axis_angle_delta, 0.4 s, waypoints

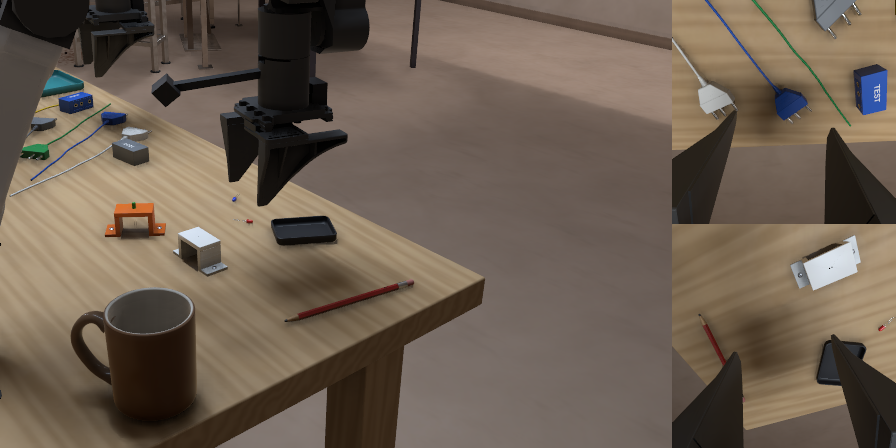R 397 -297 118, -1 -2 -100, 3 100 -2, 75. L 396 297 113, 2 3 -100, 5 100 3, 75. Camera 29 -1047 478, 49 75 -44, 85 -53 4

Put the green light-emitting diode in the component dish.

right position: -0.1 0.2 0.0; rotation: 0.12 0.35 -0.93 0.9; gripper: 4.7
